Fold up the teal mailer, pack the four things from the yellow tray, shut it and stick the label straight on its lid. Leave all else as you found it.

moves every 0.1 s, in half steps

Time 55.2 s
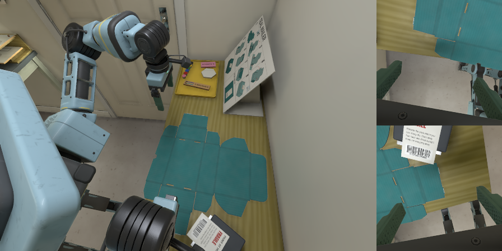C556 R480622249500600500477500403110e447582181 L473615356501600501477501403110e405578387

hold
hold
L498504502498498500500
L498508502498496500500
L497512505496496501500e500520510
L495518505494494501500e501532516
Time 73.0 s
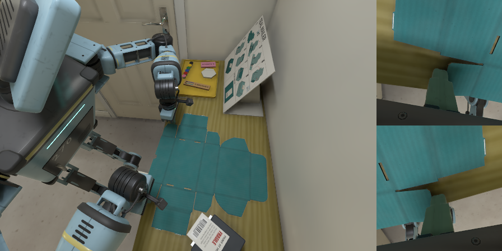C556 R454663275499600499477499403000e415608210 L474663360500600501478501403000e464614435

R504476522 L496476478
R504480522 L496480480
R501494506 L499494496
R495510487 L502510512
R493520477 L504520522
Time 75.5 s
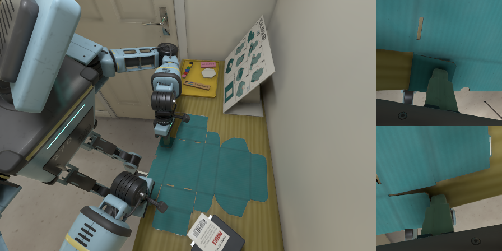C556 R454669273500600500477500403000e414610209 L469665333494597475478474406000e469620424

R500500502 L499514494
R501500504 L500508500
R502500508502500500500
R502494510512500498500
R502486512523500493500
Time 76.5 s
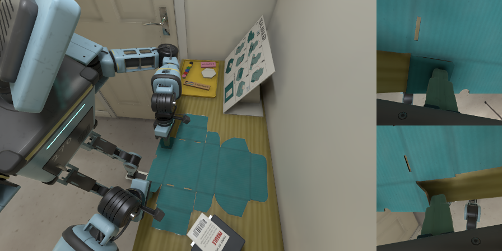C556 R456662280508594532479533408000e405614202 L469666333494597475478474406000e470621423

R512490549506500499500e531496524
R512494553496500503500
R513498555492500502500
R513510557490500502500
R513518555488500502500
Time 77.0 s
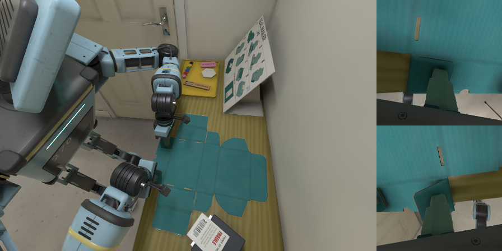C556 R459662295506596527478528407000e417613212 L469666333494597475478474406000e470621423

R513522544492500502500
R513524534
R508522519
R504516507 L500506502
R505508513 L502506512
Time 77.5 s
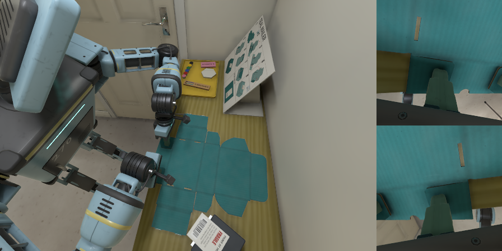C556 R461666301506597525478526406000e423615220 L469666333494597475478474406000e469621423

R507506525 L505506526
R509506533e517498525 L509506533
R509506535 L509506535
R507506533 L507506533
R506506529 L506506529
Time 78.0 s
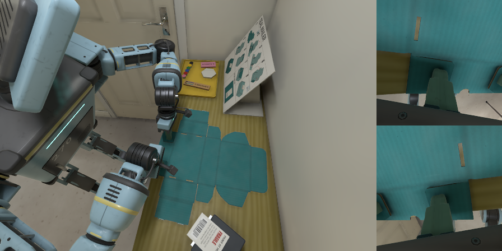C556 R463666310506597525478526406000e427615226 L471666342494597474478474406000e466619431

R504506520 L506506519
hold
L501506504
hold
R500498502 L502500502
R504466501 L504466499
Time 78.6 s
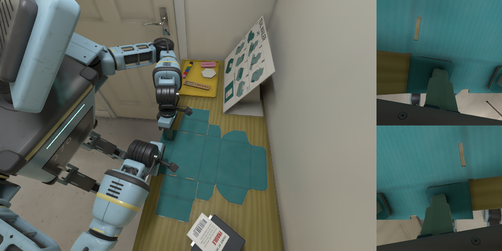C556 R463665311506597525478526406000e428615228 L471665343494597475478474406000e465619433

R512432498 L511432496
R533438481496500501500 L538438495504500499500
R556466464492500502500e507466507 L567466499508500498500e520474476
R567492448489500504500 L584492514512500498500
R564506434487500505500 L587506530513500495500
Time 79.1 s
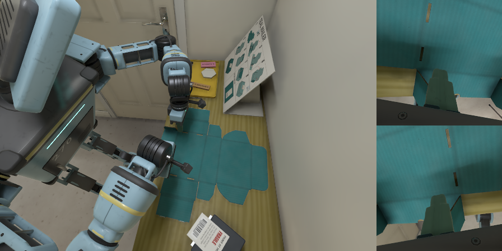C556 R476655302504598519478519404000e430607230 L486655345495598481478481404000e469612428

R557512426486500503500 L582512543515500495500
R547512417486500501500 L580512552515500495500
R545512416484500503500 L578512554515500495500
R547512417484500503500 L578512552515500495500
R554514424484500503500e504488509 L582514545513500495500
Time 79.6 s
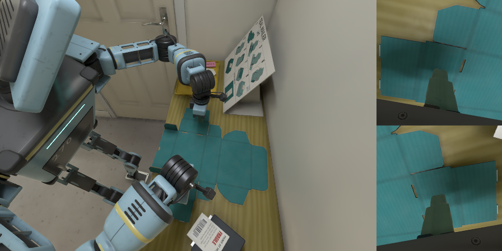C556 R490658280501600505477505403000e430605229 L508658359499600495477495403000e469611427

R560518433486500503500e513492526 L584518532513500495500
R552536453e514510528 L569538517
R539556472e511524526 L550554506
R522550489498500498500 L524548499
R508530500 L507530496
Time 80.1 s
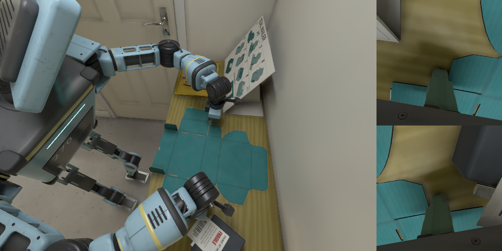C556 R500669270499600500478500403000e433608235 L522668362500600500477500403000e472614421

R500514502 L500516498
R498510502
hold
hold
R505508513 L497508486
R508506521 L495506476
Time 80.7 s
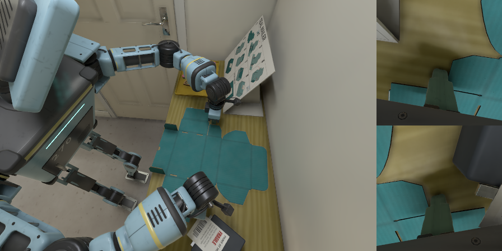C556 R501669271500600499477499403000e433608236 L522668362500600500477500403000e472615420

R509504523 L498504478
R505502513 L499502486
R505496513 L499496486
R505488515 L499488486
R503480516 L497480486e504486497
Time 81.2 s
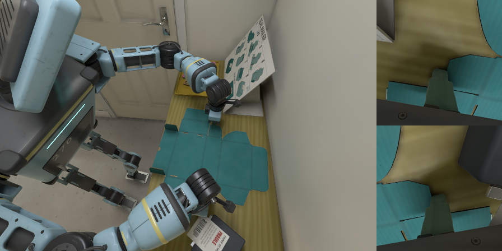C556 R502668272499600498477498403000e434608238 L522668360500600502478502402000e473614418

R502476518 L493476483
R502474520 L492474481
R502474522 L494474479
R503476526 L493476477
R503480524 L493480477
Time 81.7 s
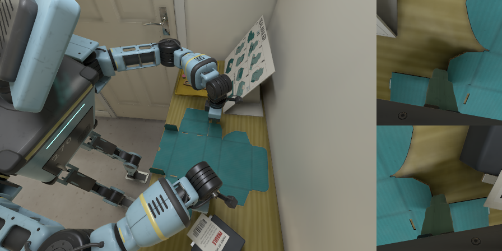C556 R502661274500600498477498403000e435605240 L522660358500600501478501402000e474611417

R500494508 L496494493
R496510491 L502510510
R494522479 L504522522
R493526477 L505526524
R495534487 L503534514
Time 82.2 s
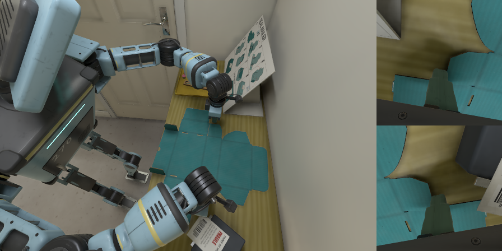C556 R501663271500600500478500403000e433606237 L522663361500600500477500403000e473612420

R498538498 L500536502
R502526508e501506506 L498524488
R502506512 L494508481498500500500
R502500510 L495494485488500502500
L498486488479500506500
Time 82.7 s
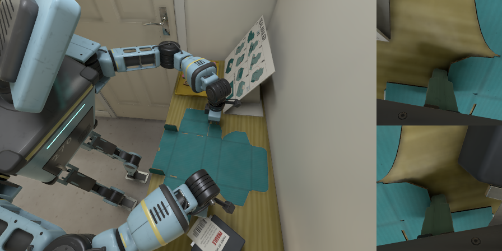C556 R501669272500600499477499403000e434608237 L522668359499600496478496403000e472615420

L497480486471500508500e489500525
L495476483465500509500e489498527
L493476477467500509500
L492480471473500507500
L490484459484502503500
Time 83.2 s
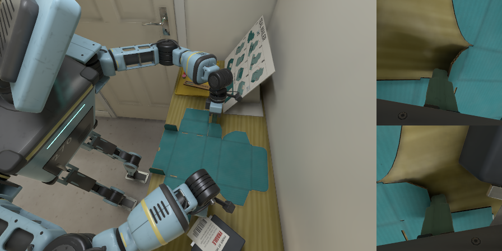C556 R502669272500600499478499403000e434608238 L520662354493595469479468408000e470615425

L489490453
L488494447502500500500
L487498445508500498500
L485508444510500498500
L485518446510500498500
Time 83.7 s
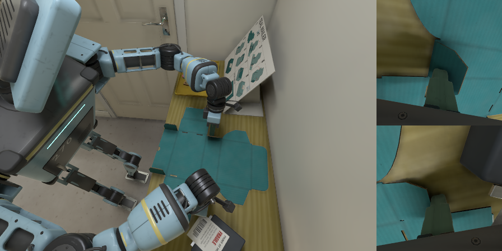C556 R502669272500600500477500403000e434608238 L517661340493596472478471407000e474616416

L485524454508500498500
L487524466
L492520481
L497516496
R501500504 L500508500
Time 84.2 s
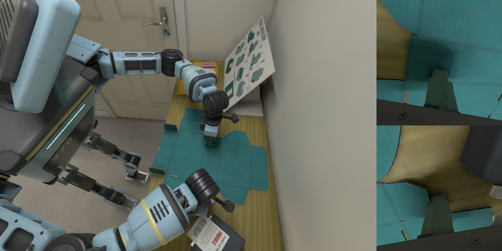C556 R502668272500600500478500403000e434608238 L515666332494597475478474406000e475618410

R502500508502500500500
R504494509512500498500
R504488511524500495500
R503482514531500494500
R503478518535500493500
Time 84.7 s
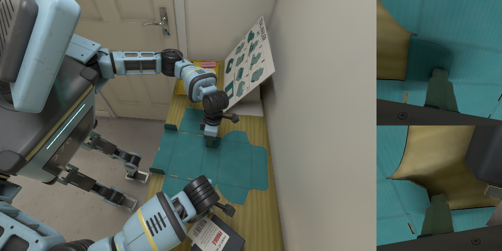C556 R502666274503599514478515404000e432610233 L515666332494597475478474406000e475618409

R504478522533500493500
R508478529527500493500
R510484539
R511490547504500499500
R513494555498500500500e520486539
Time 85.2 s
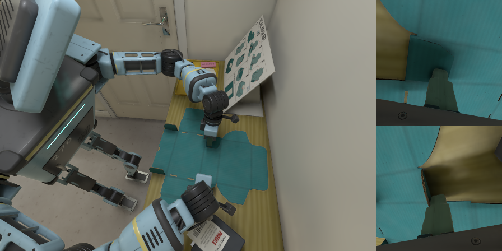C556 R504661283507594533479534408000e431612232 L515666332494597475478474406000e475618409

R513500555492500502500
R513510557488500502500
R513518555488500502500
R509522547492500502500
R503524536
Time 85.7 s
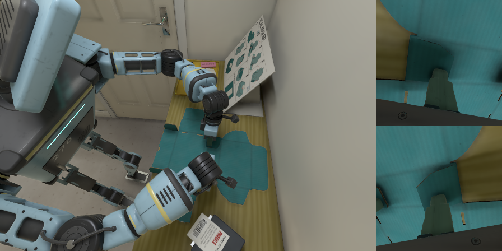C556 R507664298506597525478526406000e437610248 L515666332494597475478474406000e475618409

R500520518
R501506506 L498500500
R501466504 L496476499508502509500e509480482
R502426508 L496448499516502517500e517462460
R493410507497500496500 L496438499520504520500e516460448
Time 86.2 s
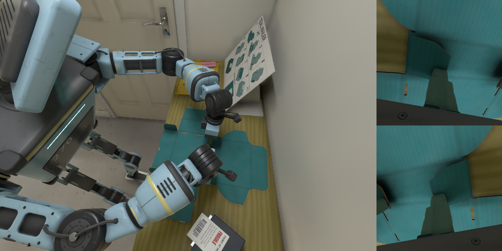C556 R508658301506597525478526406000e438607250 L514660332488597481479478405000e477614405

R479420506495502493540 L492444502521504524540e515462442
R457454500490502490500 L495452505521504524500
R438488496487502488500e482482440 L500458510520504520500
R424502495485502485500 L504472520520504520500e506464450
R416506496482502483500 L511494537523504524500e502468449
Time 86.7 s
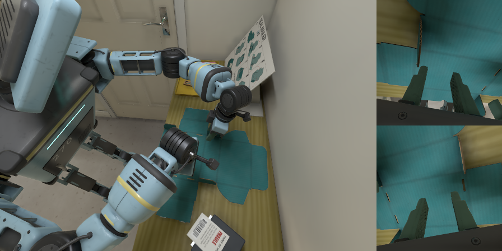C556 R494647302517597515479518404040e434600237 L513648335466594500478492403040e480604390

R412506497482502483500 L517510546520504520500e500480457
R409508495482502483500 L518516541513502514500e499490474
R407506496482502483500 L514512528e500494492
R407504496482504483500
R420504496483502485500
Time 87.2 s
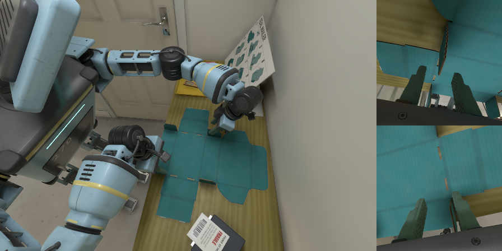C556 R469649301534594497478505403040e430595228 L517650343456589510477499403040e480601384

R438504496487502488500 L500502500
R461504500493502493500
R484502501
R498500500
hold
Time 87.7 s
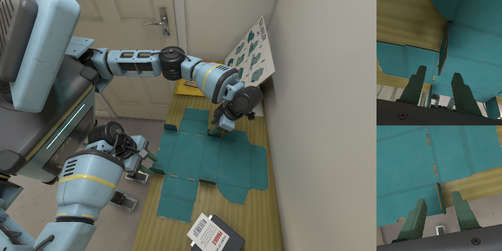C556 R460649300540591491477500403040e430593229 L517651343456589510477500403040e480601384

hold
R496518499 L508522500
R493536497500498500486 L518544498500498500486
R493544497 L522554498
R493540497 L520548496
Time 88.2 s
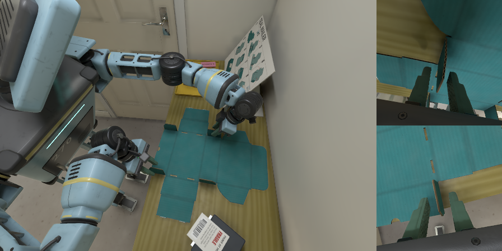C556 R459655300540591491478500402026e430597229 L520658343456589509478500402026e479605379

R496526499 L510530498
hold
R500500500
R500500500500498500474 L500500502500500500474
hold
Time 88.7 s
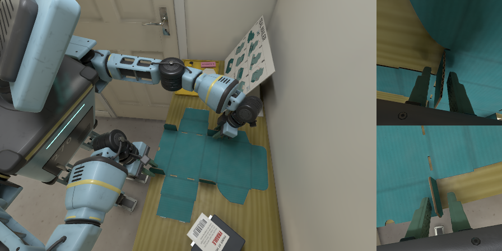C556 R458659300540591492479500402022e430599228 L521662343456589510478500402022e479607376

hold
hold
L502500500
R498500500 L502500498
R500500502499502504500 L500500498502500498500
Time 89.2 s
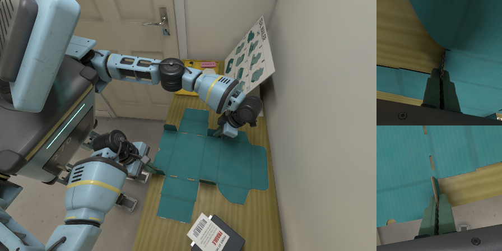C556 R459659300540591492479501402002e430600228 L521662342456589509479499402002e479607375

R504498501501500514500 L498498498500500490500
R508494500504500522500 L496494501496502480500
R510494500507500527500e497496495 L494494501493502475500
R514494497507500533500 L490494502492500471500e501482586
R516494497507500537500 L488494502492500469500e496482582
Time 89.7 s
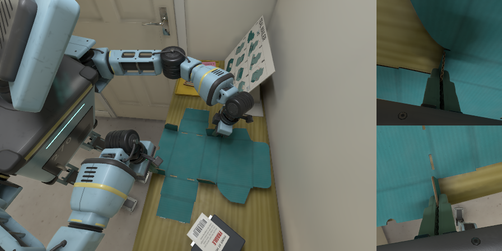C556 R461657300519598496479500402002e430599228 L520660343474596506479501402002e480604393

R516496497509500537500 L488496502492502469500e492486573
R518496497509500537500 L488496502492502469500
R518498497507500537500 L488496500491502467500
R520500496507500535500 L486496501491502467500
R520502496507502535500 L486498501491502467500
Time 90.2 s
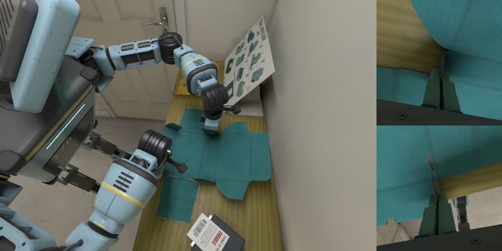C556 R465655299483598504479500402002e432602233 L517658343506600499479500402002e477601410

R520504496507502535500 L486498501492502469500
R520506496507500535500 L486500501492502469500
R520510496507500535500 L486500501492502469500
R518514497507500535500e517512554 L484502501492502469500
R520518496505502526500e513500546 L484502501492502469500
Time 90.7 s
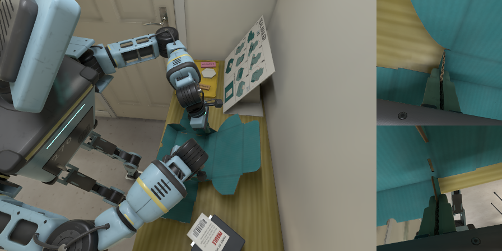C556 R470655297449585511479500402002e437607246 L514657344537592492479500402002e473602422

R522524496500502498500e505494513 L484504501492502471500e487504525
R524530495495500473500e497490482 L486504501494502471500
R524532495493500465500 L485506499494502471500
R524532497493502465500 L485506499492502469500
R524532497493502463500 L485506499492504471500
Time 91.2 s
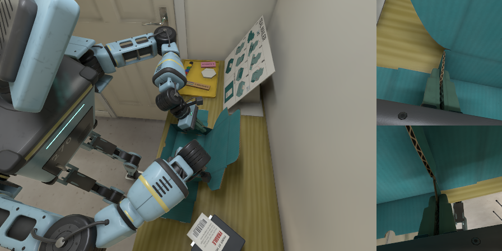C556 R475658296461592508479500402003e436603244 L510657345565575487480500402002e470605428

R522530498493502463500 L485508499492502471500
R520530498493502465500 L485508499492502471500
R518530498494502469500 L487508498493504475500
R510522500496502480500
hold
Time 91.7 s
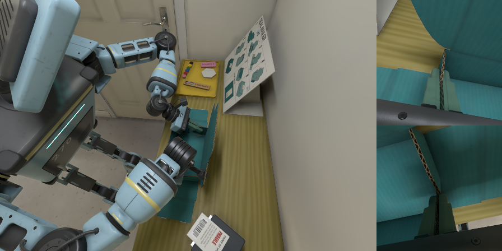C556 R479661295484599503479500402003e435601239 L507658346581556483479500402002e468611430

R502516502
hold
R502516502500502498500 L497508495500502500500
R504522501500502502500 L493520495e503504495
R504526501500500502500 L491526496498502500500
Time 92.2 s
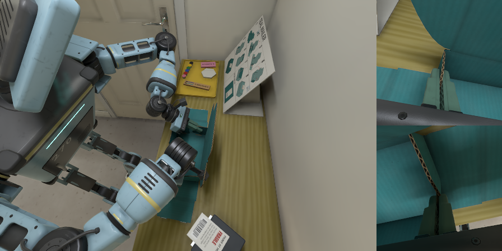C556 R479662295483598504479500402002e435602240 L507658346582554483479500402002e468612430

L493528495
L493526495
R500520500500502498500 L495522497501504506500
R500518500500502498526 L495520497
R500512502
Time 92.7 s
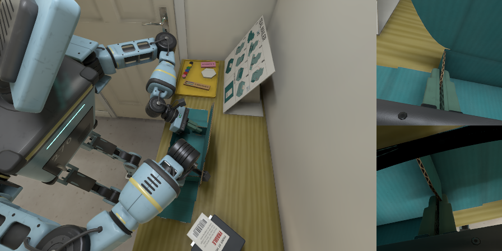C556 R480663295481598504479500402009e435603240 L506658346582554482479500402002e468612430

R500504502 L497518496
hold
R500490498
R494474499
R485452499
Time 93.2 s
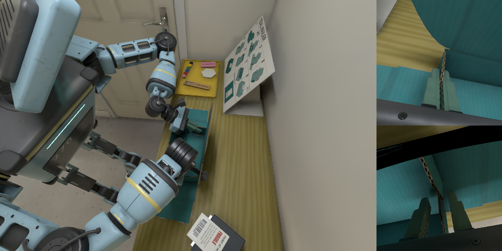C556 R479661295483598504478500402028e435602239 L506658346582554482478500402002e468612430

R479432496503500495500
R480426480505500493472
R488448447508500490500
R499472421510500490500
R504490407510500490500
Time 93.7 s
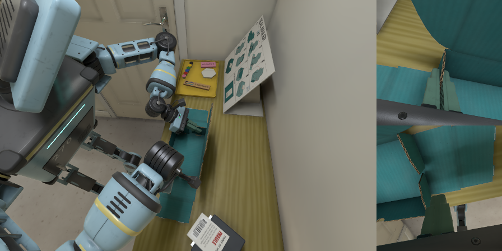C556 R475646285491599510479508403000e427596225 L506658346582554482478500402002e468612430

R508502407510500488500e449506428
R508506407510500488500e448508435
R508516409510500488500e448516441
R505538422508500490500e449528449
R502552438506500491500e458530461
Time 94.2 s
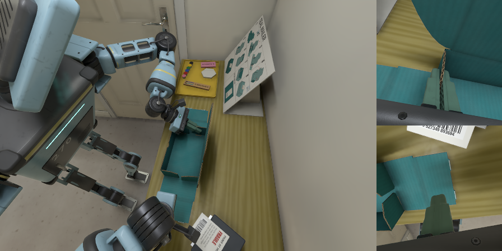C556 R476649261502598519480519404000e413600207 L506658346582554482478500402002e468612430

R500554461503500495500
R498540482
R499522494
hold
R502500502
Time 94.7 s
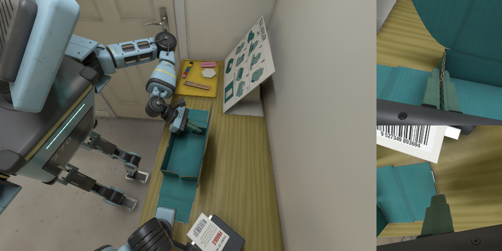C556 R476658255504598520481521404000e409605203 L506658346582554482478500402002e468612430

hold
hold
hold
R504500499
hold
hold
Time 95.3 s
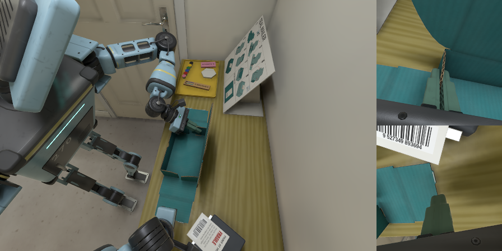C556 R476658255504598520481521404000e409605204 L506658346582554482478500402002e468612430

hold
R492536500500502500500 L500518500497500505500
R484564501500504500500 L500518502493500505500
R488548500 L500518502491500506500
R498516502 L500518502491500506500
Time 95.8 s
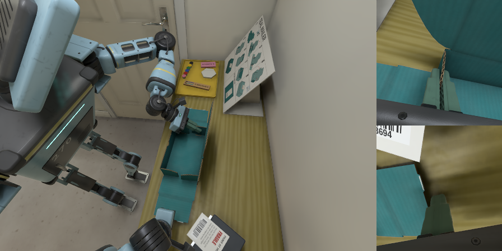C556 R474667255504598520479521404000e407609203 L506658346582554479478495403002e467612432

R504502511 L500518500493500505500
R506500521502500500500
R506488519508500498500 L500518498503500504500
R505474515514500497500e495492495 L500518498505500503500
R506464521518500497500 L499518496507500503500
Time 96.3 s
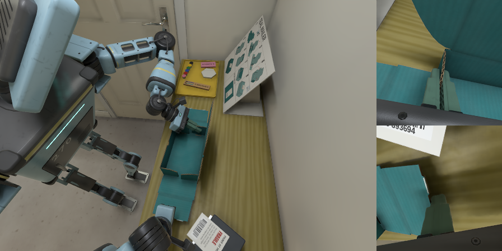C556 R475663259506596527479527406000e408609203 L506658346582554479479495402002e466612432

R507458527518500497500 L499518496509500502500
R509454535512500498500 L499518496509500502500
R510448541504500499500
R512444549492500502500 L500518500503500504500
R514446552482500502515
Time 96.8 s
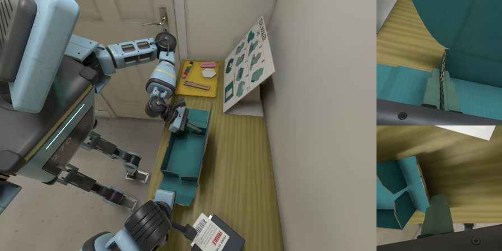C556 R477649270506596529479530407000e412604206 L506658346582554482479500402002e468612430

R514464542480502492500e535458532 L500518500
R513482526482502479500
R511490516483500475500
R514490518485500474521
R518488527489500474500
